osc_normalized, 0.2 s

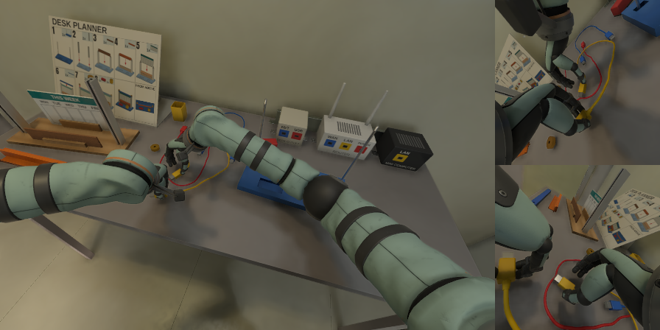R 642 21 798, -13 19 -97, 83 56 0, 34, tips 12 16 104, 18 62 106, 3 63 105. L 559 61 806, 2 6 -100, -98 18 0, 12, tips 13 -26 104, 17 -50 105, 4 -50 105. Base. Camera 218 -26 1248, 63 -25 -73, -29 -96 8

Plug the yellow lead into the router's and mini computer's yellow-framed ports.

[0.000, 0.012, -0.090, -0.006, -0.011, -0.016, 0.16, 0.000, 0.000, 0.000, 0.000, 0.000, 0.000, 0.000, 0.000, 0.000, 0.000, 0.000, 0.000, 0.000, 0.000, 0.000, 1.00, 0.000, 0.000, 0.000, 0.000, 0.000, 0.000, 0.000, 0.000, 0.000, 0.000, 0.000, 0.000]
